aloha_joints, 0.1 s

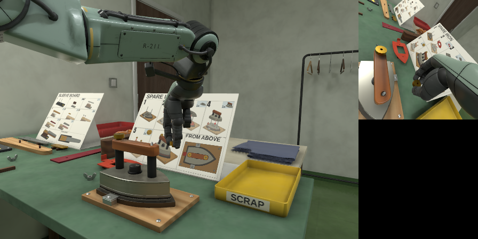R joints 27 34 61 34 -80 -67, 699 -176 981, -1 1 -100, 78 63 0, 17, tips 19 38 148, 31 74 150, 8 73 150, -14 52 67. Torso joints 823. Base. Camera 165 -450 1108, 89 44 -12, 44 -90 0
[0.464, 0.590, 1.064, 0.590, -1.394, -1.166, 0.14, 0.019, 0.038, 0.148, 0.031, 0.074, 0.150, 0.008, 0.073, 0.150, -0.014, 0.052, 0.067, 0.823, 0.000, 0.000, 0.000]

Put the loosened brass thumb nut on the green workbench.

[0.441, 0.577, 1.036, 0.542, -1.252, -1.029, 0.01, 0.020, 0.056, 0.143, 0.029, 0.065, 0.147, 0.007, 0.065, 0.146, -0.014, 0.052, 0.067, 0.823, 0.000, 0.000, 0.001]
